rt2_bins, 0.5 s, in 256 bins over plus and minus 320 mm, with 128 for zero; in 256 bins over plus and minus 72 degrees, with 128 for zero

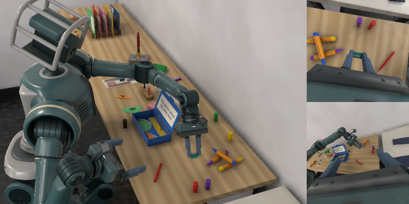R 305 -352 263, 73 62 -29, 58 -78 -23, 110. L 536 -125 74, 9 -41 -91, -98 -21 0, 27. Base. Camera 343 -1237 1020, 3 84 -54, 100 -4 0

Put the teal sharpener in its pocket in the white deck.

0 128 128 128 128 128 128 0 117 145 136 128 128 149 255 128 128 128
